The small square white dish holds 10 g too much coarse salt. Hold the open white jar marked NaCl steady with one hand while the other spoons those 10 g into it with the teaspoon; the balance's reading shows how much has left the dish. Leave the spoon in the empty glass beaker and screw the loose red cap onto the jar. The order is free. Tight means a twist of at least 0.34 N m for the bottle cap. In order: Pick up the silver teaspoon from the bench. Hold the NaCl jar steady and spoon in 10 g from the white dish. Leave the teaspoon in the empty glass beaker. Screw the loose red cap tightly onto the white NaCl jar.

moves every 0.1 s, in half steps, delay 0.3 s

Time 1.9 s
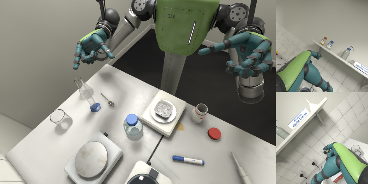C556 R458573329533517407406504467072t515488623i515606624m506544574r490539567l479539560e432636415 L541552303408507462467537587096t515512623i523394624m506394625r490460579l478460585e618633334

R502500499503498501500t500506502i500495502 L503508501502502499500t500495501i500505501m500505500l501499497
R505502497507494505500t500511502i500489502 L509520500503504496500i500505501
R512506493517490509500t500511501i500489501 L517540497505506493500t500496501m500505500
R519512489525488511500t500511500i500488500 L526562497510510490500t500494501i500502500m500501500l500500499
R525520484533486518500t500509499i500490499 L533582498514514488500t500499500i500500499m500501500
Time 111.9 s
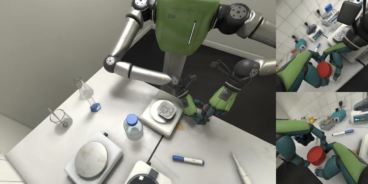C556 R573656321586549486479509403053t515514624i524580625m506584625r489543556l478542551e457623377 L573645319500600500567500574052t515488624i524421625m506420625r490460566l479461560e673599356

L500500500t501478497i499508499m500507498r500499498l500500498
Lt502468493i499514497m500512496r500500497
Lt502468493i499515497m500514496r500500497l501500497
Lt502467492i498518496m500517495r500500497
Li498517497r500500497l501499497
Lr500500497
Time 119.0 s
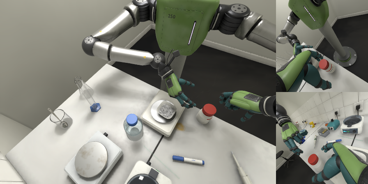C556 R553631333586549488481509402092t515493624i524600625m506600625r490541566l479539559e435602387 L587626310499600501550501414082t515502625i523405626m506405625r490459566l479461559e658592339

hold
hold
hold
hold
hold
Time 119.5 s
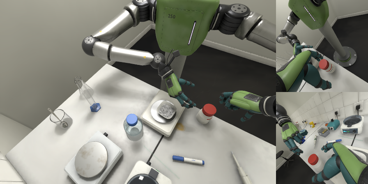C556 R553631333586549488481509402092t515493624i524600625m506600625r490541566l479539559e435602387 L587626310499600501550501414082t515502625i523405626m506405625r490459566l479461559e658592339

done
